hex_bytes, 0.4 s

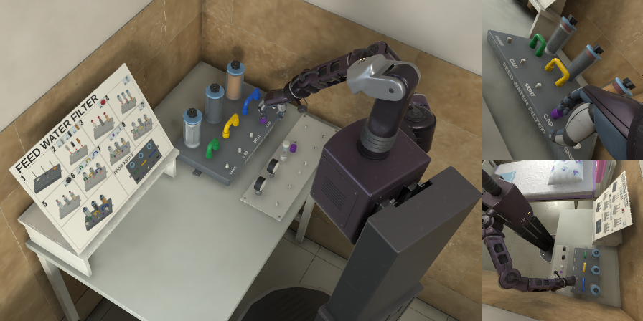R 194 1409 1235, -1 100 0, -98 -1 19, 34, tips 12 16 105, 20 62 106, 6 63 105, -8 34 55, -18 33 50. Base. Camera 1475, 5 80 60, 100 -7 0

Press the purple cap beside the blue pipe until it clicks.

8177AE9287FC7FA800939800800800800800800800800800800800800800800800800800800
